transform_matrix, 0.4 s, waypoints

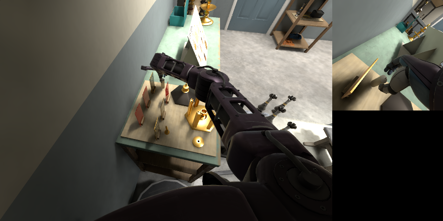R 680 -182 88, 0 0 -100, 87 -50 0, 33, tips 12 17 105, 20 62 105, 5 62 106, -8 34 56, -18 33 50. Base. Head -18 56. Camera 119 -24 623, 53 -17 -83, -31 -95 0
matrix: 0.501 0.865 0.000 0.680 0.865 -0.501 -0.001 -0.182 -0.001 0.000 -1.000 0.088; gripper: 0.033; thumb: 0.012 0.017 0.105; index: 0.020 0.062 0.105; middle: 0.005 0.062 0.106; ring: -0.008 0.034 0.056; little: -0.018 0.033 0.050
base: 0.000 0.000 0.000
head: -0.313 0.979

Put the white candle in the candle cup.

matrix: 0.495 0.869 -0.004 0.680 0.869 -0.495 0.006 -0.182 0.003 -0.007 -1.000 0.070; gripper: 0.017; thumb: 0.012 0.024 0.105; index: 0.020 0.054 0.105; middle: 0.005 0.052 0.106; ring: -0.009 0.034 0.055; little: -0.017 0.033 0.050
base: 0.000 0.000 -0.001
head: -0.311 0.979
